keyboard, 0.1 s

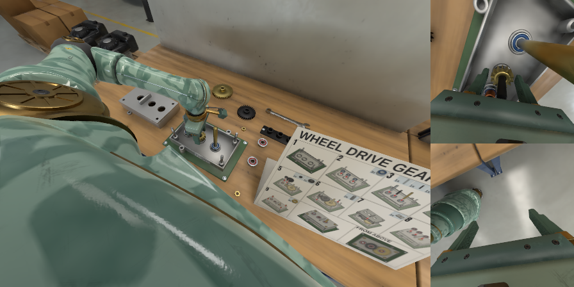R 445 409 -355, 1 100 -1, 77 -1 -64, 110. L -60 484 317, 0 100 0, -28 0 -96, 57. Base. Head 40 60. Camera 538, 0 87 50, 100 0 0

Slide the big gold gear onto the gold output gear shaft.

L> a1 r8
